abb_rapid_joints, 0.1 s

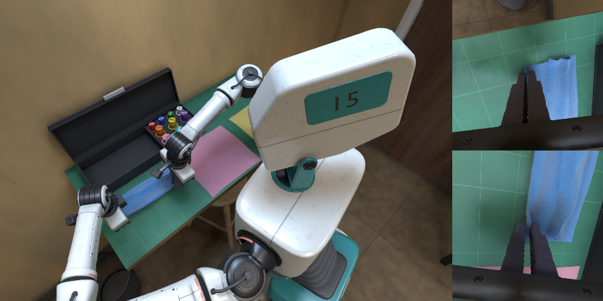R joints 106 1 -103 91 -87 75 11, 446 75 796, 22 4 -97, 96 -20 21, 9. L joints 108 61 -108 106 -84 73 -59, 491 280 798, 19 -13 -97, 96 -20 21, 3. Torso joints 199. Base. Camera -20 366 1646, 38 -48 -79, -80 -60 -2
T_ROB_R: MoveAbsJ [106.2,1.0,-102.8,90.8,-86.8,74.9,10.8], vmax, fine, tool0;
T_ROB_R: g_MoveTo 8.9;
T_ROB_L: MoveAbsJ [108.2,61.0,-108.1,105.7,-84.3,72.9,-58.9], vmax, fine, tool0;
T_ROB_L: g_MoveTo 2.6;
Set_torso [199.2];
Set_base [0.0,0.0,0.0];

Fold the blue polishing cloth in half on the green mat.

T_ROB_R: MoveAbsJ [106.4,1.0,-102.5,90.5,-86.5,75.3,10.5], vmax, fine, tool0;
T_ROB_R: g_MoveTo 4.4;
T_ROB_L: MoveAbsJ [108.3,60.9,-107.9,105.5,-83.8,73.4,-59.1], vmax, fine, tool0;
T_ROB_L: g_MoveTo 3.0;
Set_base [-0.2,0.0,0.0];
